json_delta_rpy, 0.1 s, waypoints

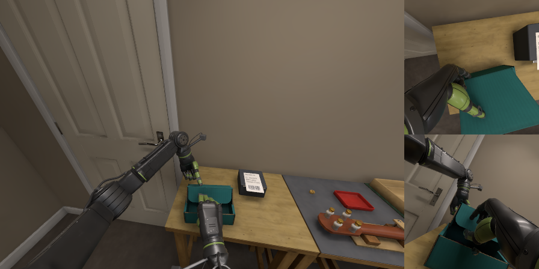R 427 72 985, 78 34 -53, 55 4 84, 16, tips 15 25 124, 15 69 125, 7 43 74, -10 40 66, -22 39 59. L 536 90 968, -58 -50 -64, -66 -17 73, 64, tips 15 10 124, 15 -95 126, 6 -44 74, -10 -41 66, -22 -39 59. Base. Camera 114 14 1448, 87 13 -48, 15 -99 0

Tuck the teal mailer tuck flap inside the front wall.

{"right": {"position": {"x": 0.2, "y": 0.3, "z": -2.6}, "rotation": {"roll": -0.3, "pitch": 0.2, "yaw": -0.1}, "thumb": {"thumb_x": 0.1, "thumb_y": 0.1, "thumb_z": 0.1}, "index": {"index_x": -0.2, "index_y": -0.7, "index_z": 0.0}, "middle": {"middle_x": 0.0, "middle_y": 0.1, "middle_z": 0.2}, "ring": {"ring_x": 0.0, "ring_y": 0.0, "ring_z": 0.2}, "little": {"little_x": 0.7, "little_y": -0.1, "little_z": -0.7}}, "left": {"position": {"x": -1.6, "y": -0.3, "z": -1.8}, "rotation": {"roll": 0.0, "pitch": 0.1, "yaw": -0.1}, "grip": 0.52, "thumb": {"thumb_x": -0.1, "thumb_y": -2.3, "thumb_z": 0.6}, "index": {"index_x": 0.3, "index_y": 6.6, "index_z": 0.9}, "middle": {"middle_x": 0.0, "middle_y": 0.3, "middle_z": -0.7}, "ring": {"ring_x": 0.0, "ring_y": -0.1, "ring_z": 0.0}, "little": {"little_x": 0.0, "little_y": 0.2, "little_z": 0.2}}, "base": {"forward": 0.0, "left": 0.2, "turn_left": 0.0}}
